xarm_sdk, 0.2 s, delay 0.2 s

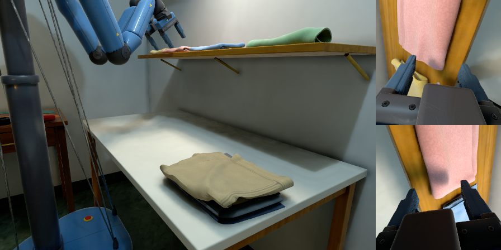R 546 -78 458, 60 0 -80, 80 0 60, 75. L 545 82 456, 60 0 -80, -80 0 -60, 75. Base. Camera -87 -1173 350, 52 82 -25, 84 -54 0
right.set_servo_cartesian([546.3, -78.0, 457.5, 143.3, -0.2, 90.1])
right.set_gripper_position(681)
left.set_servo_cartesian([544.7, 81.9, 456.4, -143.0, 0.2, -89.9])
left.set_gripper_position(682)
base.move(0.0, 0.0, 0.0)

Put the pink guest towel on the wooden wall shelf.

right.set_servo_cartesian([549.0, -86.8, 485.2, 140.3, -0.2, 90.1])
right.set_gripper_position(717)
left.set_servo_cartesian([547.6, 91.1, 485.5, -140.0, 0.1, -89.9])
left.set_gripper_position(727)
base.move(0.1, 0.0, 0.0)
